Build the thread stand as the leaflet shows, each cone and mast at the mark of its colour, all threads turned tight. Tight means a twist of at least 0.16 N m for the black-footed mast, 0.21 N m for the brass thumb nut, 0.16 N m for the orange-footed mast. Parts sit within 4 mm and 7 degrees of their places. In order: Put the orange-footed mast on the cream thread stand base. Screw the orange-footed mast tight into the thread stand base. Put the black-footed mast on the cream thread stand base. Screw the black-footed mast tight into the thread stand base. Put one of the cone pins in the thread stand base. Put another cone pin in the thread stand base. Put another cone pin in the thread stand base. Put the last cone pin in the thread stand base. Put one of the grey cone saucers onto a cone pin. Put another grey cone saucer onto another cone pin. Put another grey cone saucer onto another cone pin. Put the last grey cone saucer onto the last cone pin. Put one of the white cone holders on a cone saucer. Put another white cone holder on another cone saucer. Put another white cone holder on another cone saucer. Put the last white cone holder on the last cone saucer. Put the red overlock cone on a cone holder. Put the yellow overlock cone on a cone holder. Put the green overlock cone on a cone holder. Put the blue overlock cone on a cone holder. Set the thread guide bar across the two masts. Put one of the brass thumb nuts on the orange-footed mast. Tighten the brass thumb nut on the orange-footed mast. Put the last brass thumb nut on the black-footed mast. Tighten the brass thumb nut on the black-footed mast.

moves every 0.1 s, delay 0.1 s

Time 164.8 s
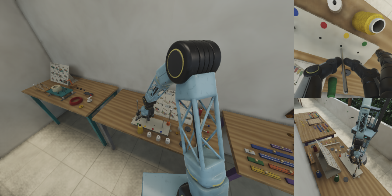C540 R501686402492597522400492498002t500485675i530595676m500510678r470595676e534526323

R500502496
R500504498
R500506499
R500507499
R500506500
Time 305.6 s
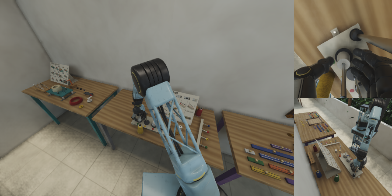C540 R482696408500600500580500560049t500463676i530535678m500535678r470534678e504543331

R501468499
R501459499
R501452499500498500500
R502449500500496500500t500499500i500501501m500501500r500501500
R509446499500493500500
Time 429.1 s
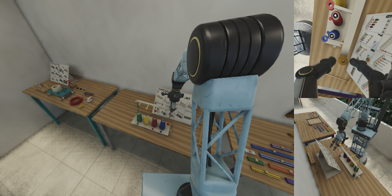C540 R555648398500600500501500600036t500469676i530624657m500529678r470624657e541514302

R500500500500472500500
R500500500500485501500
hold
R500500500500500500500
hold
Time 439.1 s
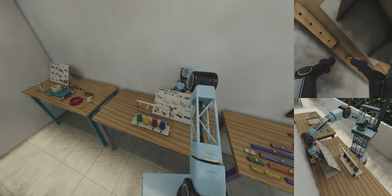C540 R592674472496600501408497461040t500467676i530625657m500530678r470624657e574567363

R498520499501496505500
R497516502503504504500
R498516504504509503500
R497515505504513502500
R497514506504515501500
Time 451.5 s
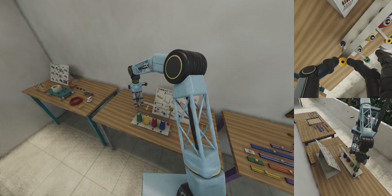C540 R478648428500600500522500403019t500477675i530595676m500520677r470595676e536536337

R499501500500541500500
R499501500500545500500
R499501500500546500500e483498492
R499501500500546500500
R499501500500546499500
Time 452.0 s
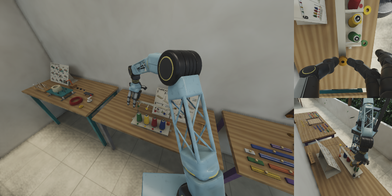C540 R478648428499600500447500415019t500477675i530595676m500520677r470595676e529534334

R500501500500545499500
R500501500500545500500
R500501500500546500500
R500501500500546500500
R500501500500545500500e483501493
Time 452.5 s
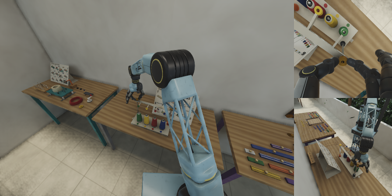C540 R478648428500600500401500485019t500477675i530595676m500520677r470595676e522534330

R500501500500545500500
R500501500500545500500
R500501500500545500500
R500501500499545500500
R500501500499545500500
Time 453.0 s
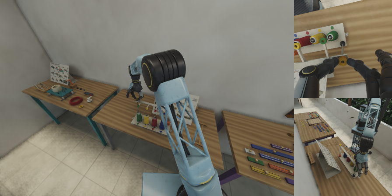C540 R478648428500600500430500571019t500477675i530595676m500520677r470595676e513535326

R500501499500545500500
R500501499500545500500e483503494
R500501499500545500500
R500501499499545500500
R500501499499545500500
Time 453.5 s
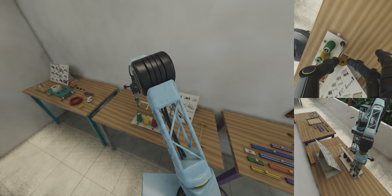C540 R478648428500600501499499600019t500477675i530595676m500520677r470595676e507536324

R500501500500545500500
R500501499500545500500
R500501499500545500500e482506494
R499501499500545500500
R499501499500545500500
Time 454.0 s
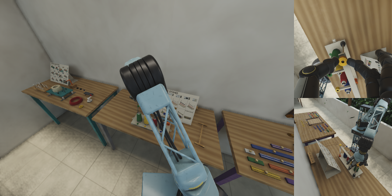C540 R478648428500600501580499560019t500478675i530595676m500520677r470595676e497539320

R500501499499545500500
R500501499499545500500
R499501500500545500500e482509495
R499501500500545500500
R499501499500545500500
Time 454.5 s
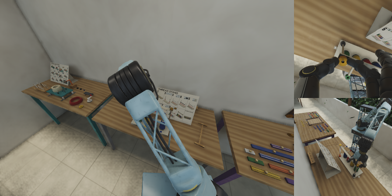C540 R478648428500600500599500487019t500478675i530595676m500520677r470595676e490542318

R499501499500545500500
R499501499500545500500e482512496
R499501500500545500500
R499501500500545501500
R499501500500543501500
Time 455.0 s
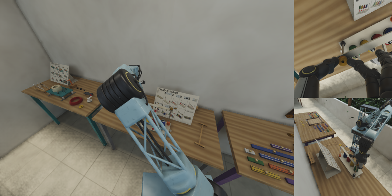C540 R478648428500600500556500417019t500478675i530595676m500520677r470595676e481548316

R499501500500537500500e485513498
R499502500499529500500t500519492m500470486
R499501500500516500500t500507498m500489497
R499501500500505500500t500499500m500500501
Rm500499500
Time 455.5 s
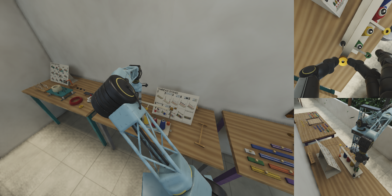C540 R478648428500600500506500400022t500476675i530595676m500521678r470595676e475553315

Rm500500499
Rt500499500m500500499
Rt500497499m500502499
Rt500494500i500510495m500506500r500510495
Rt500493500i500517491m500507500r500518490
Rt500496501i500520488m500505501r500523486
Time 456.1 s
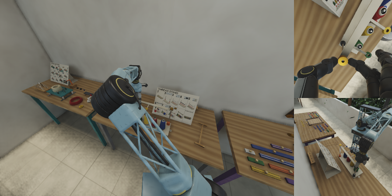C540 R478648428500600500507500400031t500472675i530600674m500526678r470600674e475553315

R501500500500497500500i500516489m500502500
R501500500500481500500i500513490r500512491
R501500500500464500500i500509493r500507494
R501499500501456500500i500506495
R500499500501454500500r500502498e514488502
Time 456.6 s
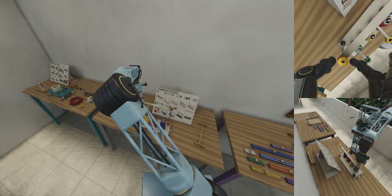C540 R478649428500600500534500406037t500469676i530622660m500529678r470622659e478550316

R499499500500454500500r500503497
R500500500500455500500i500501499
R501499500500455500500r500504496
R501499499500455500500
R500500500500454501500e515491504
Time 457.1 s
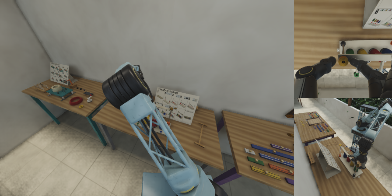C540 R478649428500600500594500465037t500469676i530624657m500529678r470622660e486544318

R501500500500454501500r500504496
R501499500500455500500
R500499500501455500500r500503497
R500499500501455500500
R500499499500455500500
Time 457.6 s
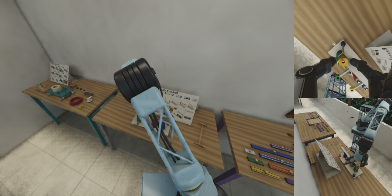C540 R478649428500600500587500549037t500469676i530625657m500529678r470622660e495540320

R500499499500455500500
R500500500500455501500e514496505
R501500500500455501500r500503497
R501500500500454500500
R500500500500454500500
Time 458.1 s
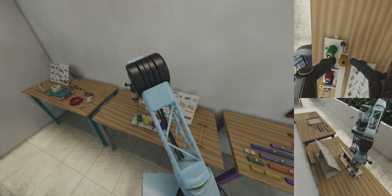C540 R478648428500600500520500598037t500469676i530625657m500529678r470621660e504537323

R500500500500455500500r500503497
R500500500500455500500
R501499500500455500500
R501499500500455500500r500503497
R500499500500455500500e512498504
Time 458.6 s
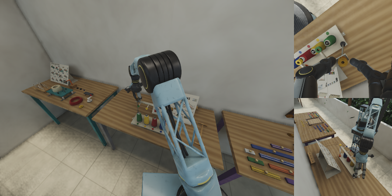C540 R478649428500600500438500579037t500469676i530625657m500529678r470619662e512535326

R500500500500455500500r500503497
R500500500500454500500r500503497
R501500500500454500500r500503497
R500500500500455500500
R500500500500455500500r500505496
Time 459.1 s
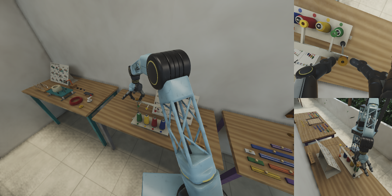C540 R478648428500600500400500504037t500469676i530625657m500529678r470616664e519534329

R500500500500455500500r500506495e512500505
R501500500500455500500
R500500500500455500500r500505496
R500500500500455500500r500505496
R500500500500454500500r500505496
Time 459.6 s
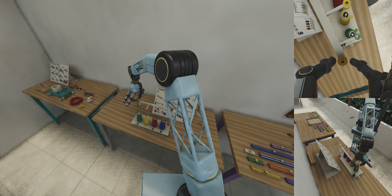C540 R478649428500600500439500421037t500469676i530625657m500529678r470620661e528535333

R500500499500454500500r500503497
R501500500500461500500e510502505
R501499500500478500500
hold
hold
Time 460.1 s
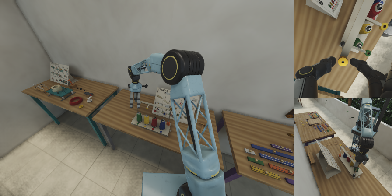C540 R478648428500600500497500400037t500469676i530625657m500529678r470624657e533535335

R500500500
R500500500500495500500
R500500500500477500500
R501500500500465500500
R501500500500475500500
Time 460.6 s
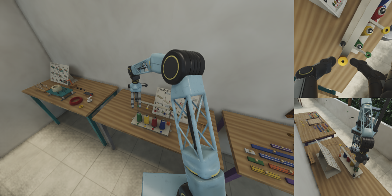C540 R478648428500600500512500401037t500469676i530625657m500529678r470624657e534535336

R500500500500491500500
R499500499
hold
hold
hold
Rt500502500m500499500
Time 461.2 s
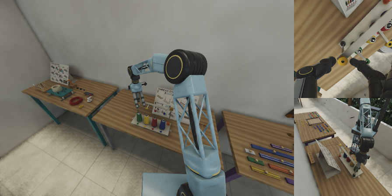C540 R478648428500600500534500406037t500469676i530625657m500529678r470624657e536536337

Rt500505500m500495500
Rt500509500m500492500
Rt500511500m500490500
Rt500504499i500499501m500496499
Rt500510496i500495504m500484494r500495504
Rt500520491i500493506m500469485r500493506
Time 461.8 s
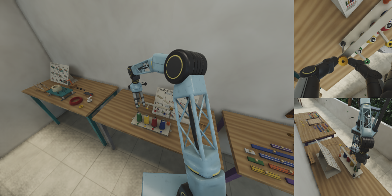C540 R478648428500600500534500406024t500475676i530624657m500523678r470624657e536536337

Rt500526488i500492506m500462480r500492506
R501499500500501500500i500492506r500492506
R501499500500511500500t500527488i500492506m500462481r500492506
R501499500500523500500i500492505r500492505
R501499500500534500500i500492505r500492505
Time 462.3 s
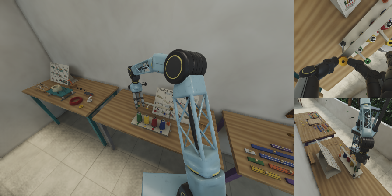C540 R478649428500600500528500404020t500477675i530614666m500521677r470614666e536536337

R501499500500542500500i500492505r500492505
R501499499500546500500i500492505r500492505e484496491
R501498499500546500500i500492505r500492505
R500498499500545500500i500492504r500492504
R501499499500546500500
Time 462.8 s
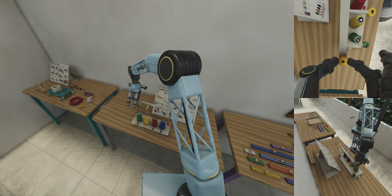C540 R478649428500600500454500411020t500477675i530601673m500520677r470601673e529535333

R501499499500546500500
R500499499500546500500i500498501r500498501
R500498499500546500500
R500498498500545500500e483499491
R500499498500545500500
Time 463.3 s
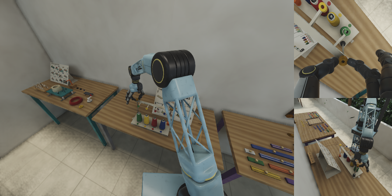C540 R478649428500600500401500484020t500477675i530595676m500521677r470595676e520534329

R499499498500546500500
R499499499500546500500
R499499499500546500500
R499498499500546500500
R499498499500545500500
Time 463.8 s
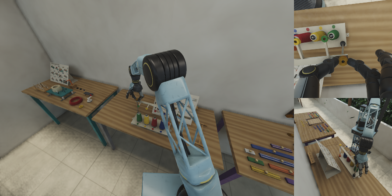C540 R478649428500600500423500564020t500477675i530595676m500521677r470595676e513535326

R499499499500545500500
R498499499500546500500e482503493
R498498499499546500500
R498498499500546500500
R498499500500546500500
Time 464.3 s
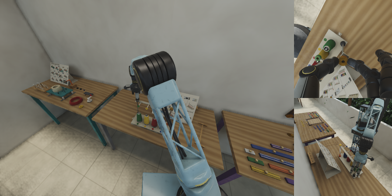C540 R478649428500600500490500599020t500477675i530595676m500521677r470595676e507536324

R498499500500545500500
R499499500500545500500e482506494
R499498500500546500500
R498499500500546500500
R499499501500546500500
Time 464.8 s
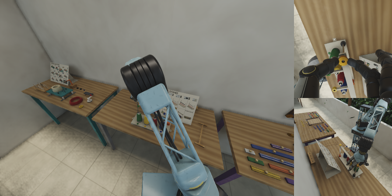C540 R478649428500600500568500573020t500477675i530595676m500521677r470595676e498538321

R499498501500546500500
R499499501500545500500
R500499500500545500500e482509495
R500498501500546500500
R500499501500546500500
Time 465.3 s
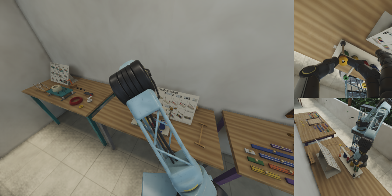C540 R478649428500600500599500488020t500478675i530595676m500521677r470595676e488544318

R500499500500545500500
R500499500500545500500
R500499501500545500500e482512496
R501498500500545500500
R501499500500544500500
